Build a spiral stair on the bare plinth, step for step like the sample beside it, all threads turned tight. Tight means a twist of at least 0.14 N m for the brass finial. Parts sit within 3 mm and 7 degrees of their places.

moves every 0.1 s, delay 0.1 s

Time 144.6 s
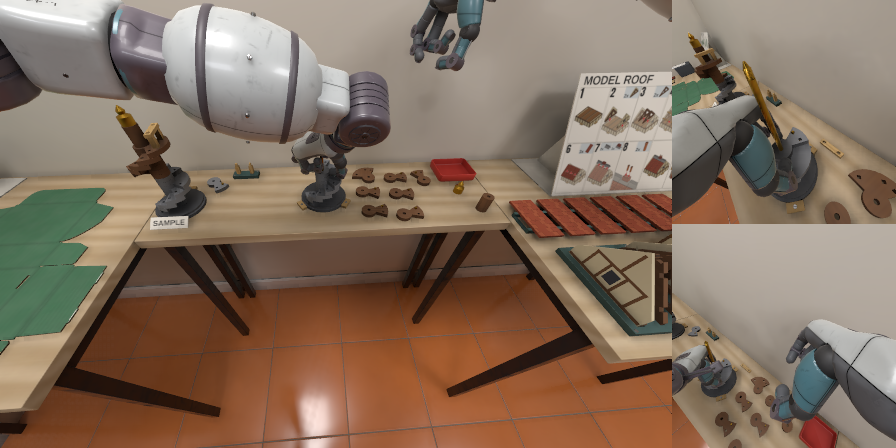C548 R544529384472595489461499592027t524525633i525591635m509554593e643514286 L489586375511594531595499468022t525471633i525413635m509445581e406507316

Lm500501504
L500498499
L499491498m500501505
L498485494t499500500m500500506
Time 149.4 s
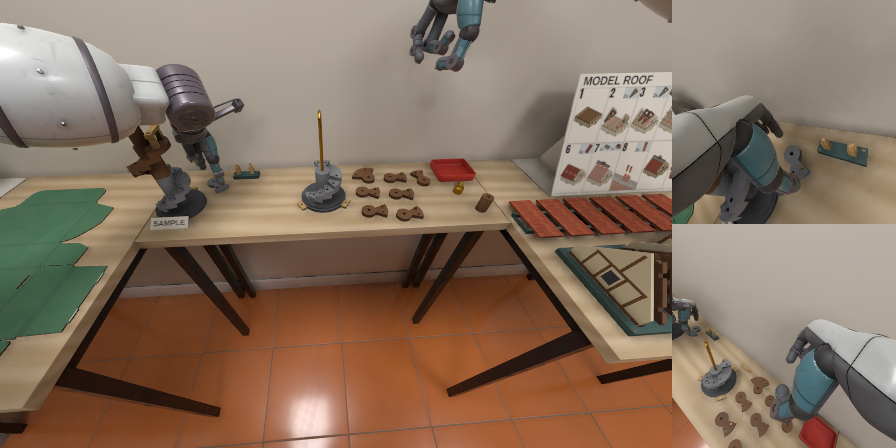C548 R544530384472595489461499592027t524525633i525591635m509554593e643514286 L409593388499600500574501433051t522491653i522394655m509446593e358509285

L500506499501501500500
L501512499
L500518499500501500500
L500518500
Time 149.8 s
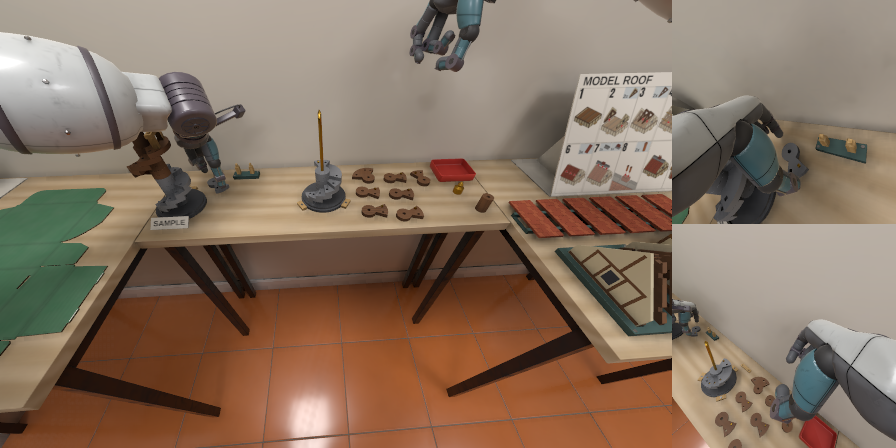C548 R544530384472595489461499592027t524525633i525591635m509554593e643514286 L409597388498600501573502432051t522491653i522394655m509446593e358512285

L500515500e500506502
L500510500e500503501
L500505500
hold
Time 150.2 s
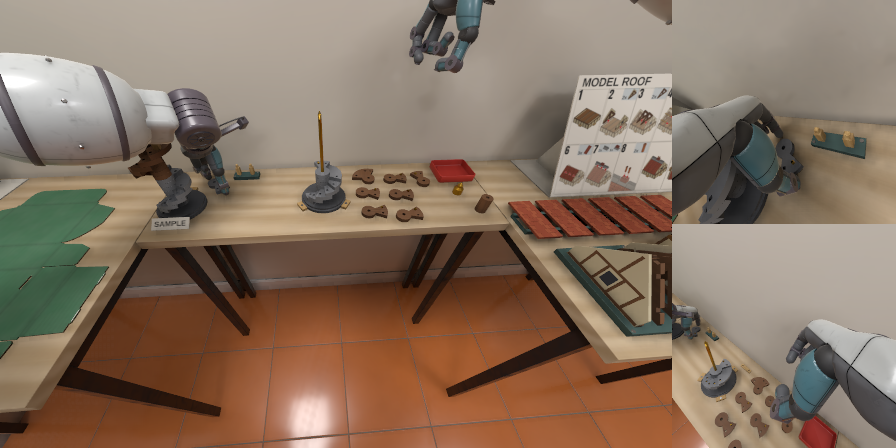C548 R544530384472595489461499592027t524525633i525591635m509554593e643514286 L409602388499600501573502432050t522490653i522394655m509446593e358514286

hold
Lt499501500
L500504500501501500500
hold
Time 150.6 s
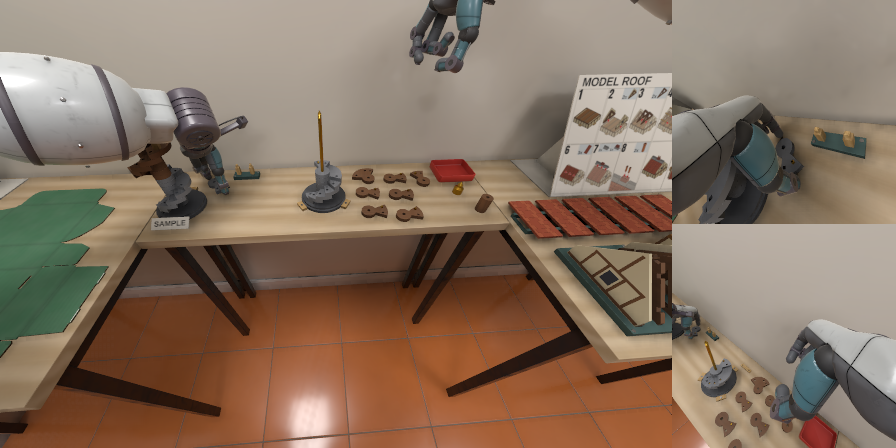C548 R544530384472595489461499592027t524525633i525591635m509554593e643514286 L409602388499600501573501432050t521491653i522394655m509446593e357514286

hold
L500503499500500501500t500498500i500502500
L500502499t500495500i500505500
Lt500491500i500509500
Lt500490500i500505500
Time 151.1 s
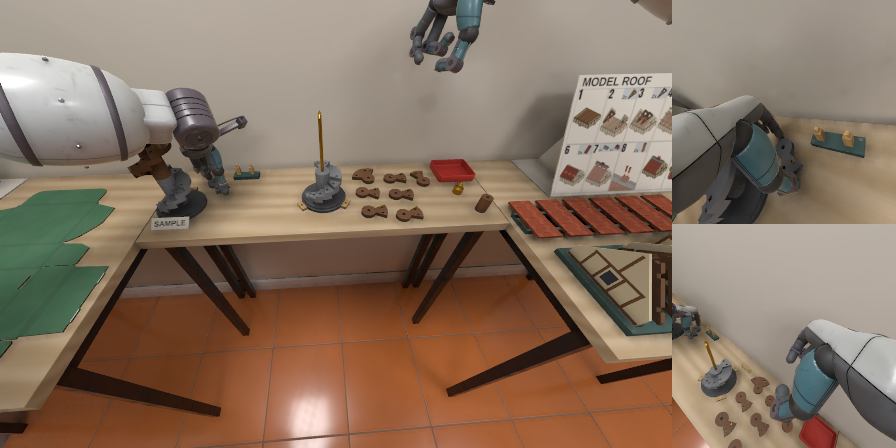C548 R544530384472595489461499592027t524525633i525591635m509554593e643514286 L409602388500600501573501432048t522489653i522397655m509446593e357514286

Lt500495500i500505500
Lt500499500i500502500
Lt500496500i501506500m500500497
Lt500495500m500501496
Lt500493500i501506500
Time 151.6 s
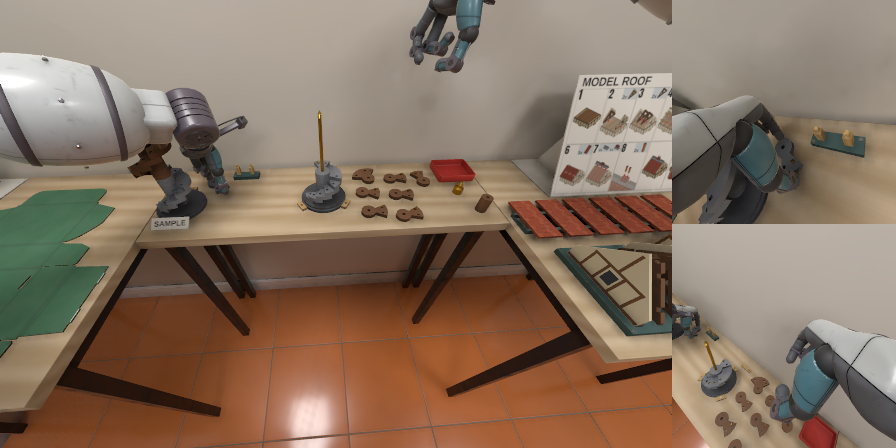C548 R544530384472595489461499592027t524525633i525591635m509554593e643514286 L409602388499600501573501432043t522487653i522401655m509446591e357514286

Lm500500496
Lm500500496
Lm500500496
Lm500500496
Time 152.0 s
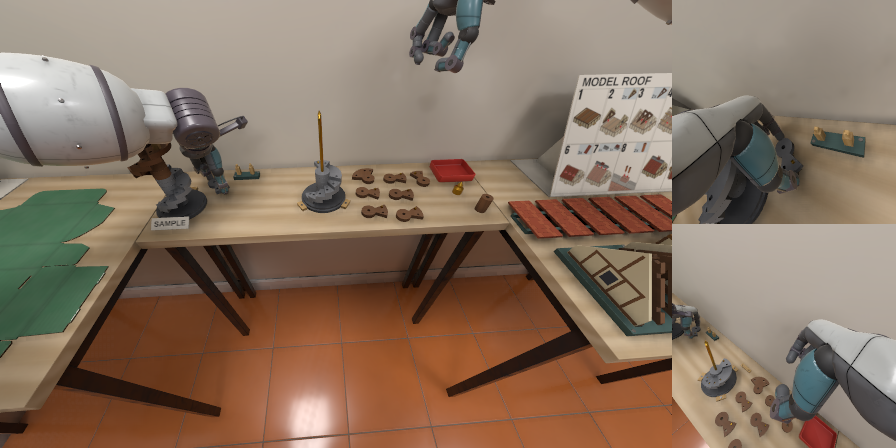C548 R544530384472595489461499592027t524525633i525591635m509554593e643514286 L409602388499600501573501432042t522486653i522402655m509446586e357514286

hold
Li500506499m500499497
L500501500
L501494499500501500500
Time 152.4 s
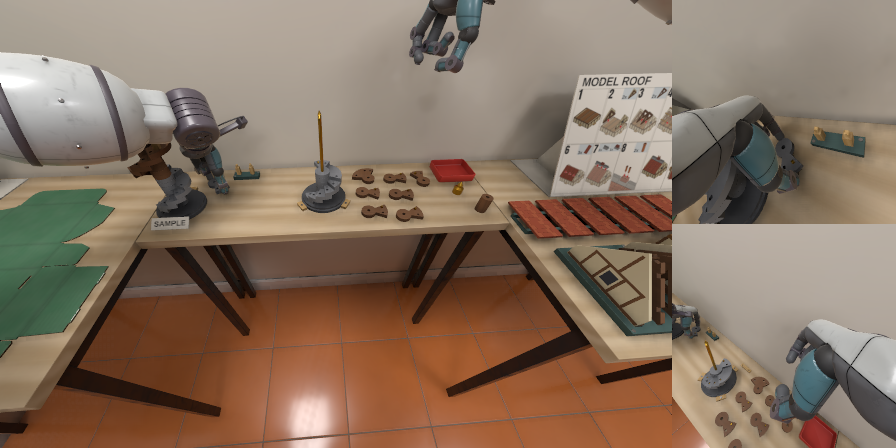C548 R544530384472595489461499592027t524525633i525591635m509554593e643514286 L409602388499600501573501432042t522486653i522402655m509445582e357514286

L505487498501503500500e499491496
L516485494501508500500
L526488490500514500500
L530493488499517500500
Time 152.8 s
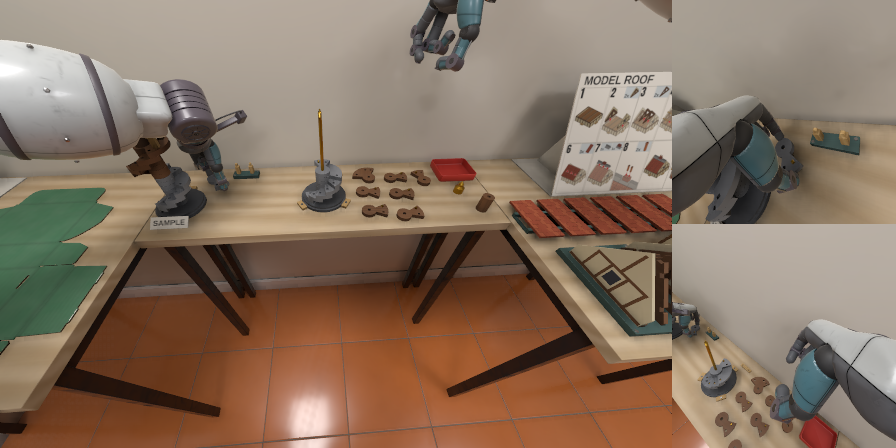C548 R544529384472595489461500592027t524525633i525591635m509554593e643513286 L414597386500600502567502426042t522486653i521402654m509445582e356510283

L529498488499518500500e497498496
L525501488500518500500e495499494
L522501488500518499500e494498492
L519501486500518499500
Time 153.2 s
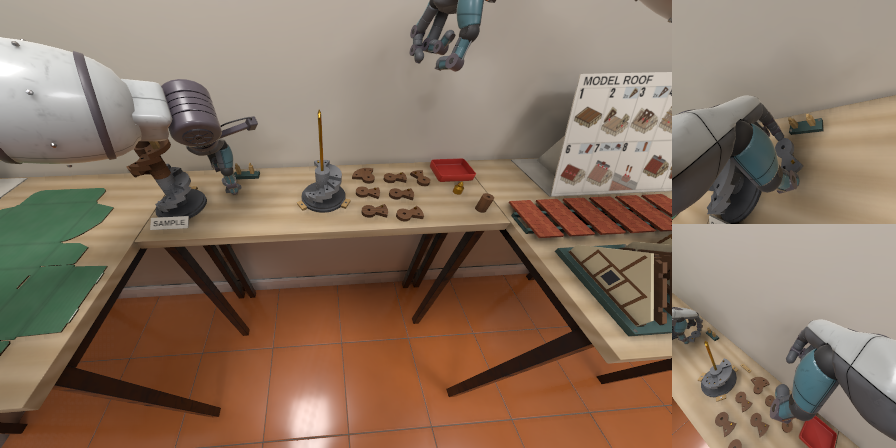C548 R544530384472595489461499592027t524525633i525591635m509554593e643514286 L425596381499600502545502411042t522486653i521402654m509445582e355510281

L517500486500519499500
L514499487500519499500
L512500487500518499500
L510500486499518499500e489502486
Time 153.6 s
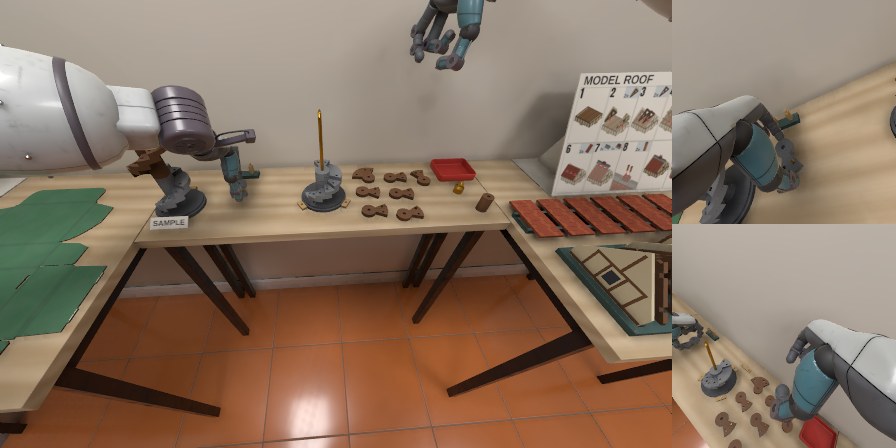C548 R544529384472595489461499592027t524525633i525591635m509554593e643514286 L432596375500600502519502402042t522486653i521402654m509445582e351511277

L508500486499518499500e489500485
L506500486500518499500e490500485
L505501486500518499500e490502485
L503500487500518499500e488509484
